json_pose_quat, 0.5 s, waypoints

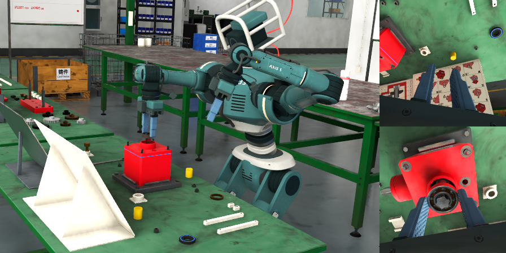R 487 2 195, 1 0 -100, 1 100 0, 46. L 464 334 320, 28 -22 -94, 60 80 -1, 24. Base. Camera 1423 1582 654, -56 -80 -23, -82 56 6
{"right": {"position": [0.487, 0.002, 0.195], "rotation": [0.006, 0.005, 1.000, -0.001], "gripper": 0.046}, "left": {"position": [0.464, 0.334, 0.320], "rotation": [0.169, 0.311, 0.933, -0.061], "gripper": 0.024}, "base": [0.000, 0.000, 0.000]}

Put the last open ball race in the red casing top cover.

{"right": {"position": [0.487, 0.002, 0.169], "gripper": 0.036}}
